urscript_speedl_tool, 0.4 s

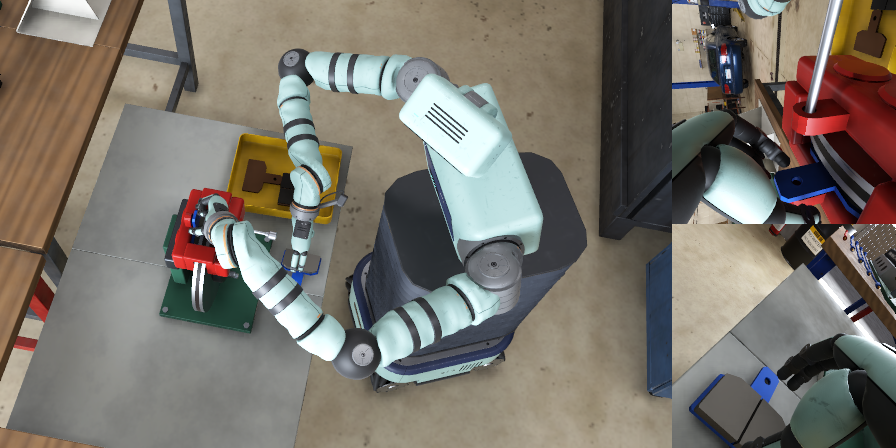R 35 1578 681, -1 100 -4, -22 -4 -97, 58, tips 13 4 105, 18 75 105, 4 75 105. L -179 1326 644, -65 75 12, -15 3 -99, 26, tips 12 -13 105, 12 -66 105, 5 -37 60. Base. Camera 1628, 6 90 43, 100 -7 0

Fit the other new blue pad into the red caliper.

speedl(in_tool([-0.005, -0.004, 0.050, 0.00, 0.00, -0.02]), a=5) # right
rq_move(71) # right
set_thumb([0.000, 0.000, 0.000]) # right
set_index([0.000, 0.000, 0.000]) # right
set_middle([0.000, 0.000, 0.000]) # right
speedl(in_tool([0.000, 0.000, 0.000, 0.00, 0.00, 0.00]), a=5) # left
rq_move(173) # left
set_thumb([0.000, 0.000, 0.000]) # left
set_index([0.000, 0.000, 0.000]) # left
set_middle([0.000, 0.000, 0.000]) # left
set_base([0.000, 0.000, 0.000])
